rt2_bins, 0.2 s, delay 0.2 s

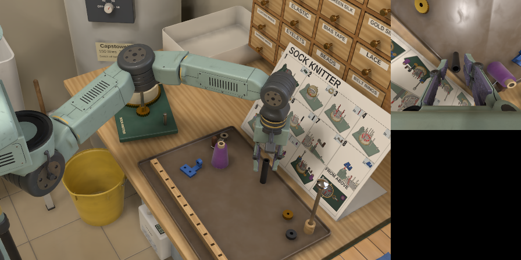R 788 -126 81, 0 0 -100, -78 62 0, 35. Base. Camera 195 -811 1016, 35 64 -68, 88 -47 2

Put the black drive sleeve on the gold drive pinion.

0 128 128 128 127 128 128 255 128 128 128
